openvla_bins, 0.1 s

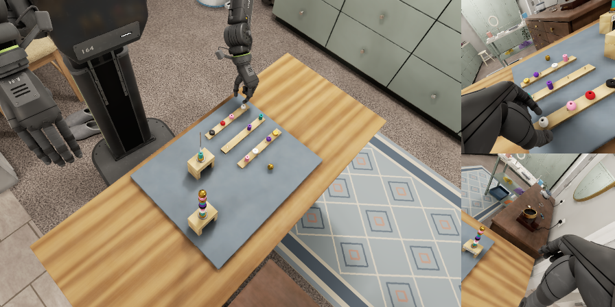R -278 -34 509, -7 49 87, 61 71 -35, 81, tips 13 -10 103, 18 89 104, 3 90 105, -11 90 102, -24 88 86. L 34 -194 1068, -28 66 70, -72 -63 30, 16, tips 12 -19 105, 13 -59 105, 5 -36 62, -8 -34 55, -18 -33 50. Base. Camera 892, 7 -49 -87

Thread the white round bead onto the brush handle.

128 128 128 128 128 128 255 128 128 128 128 128 128 128 128 128 128 128 128 128 128 128 132 132 130 128 128 128 48 128 128 128 128 128 128 128 128 128 128 128 128 128 128 128 128 128 128
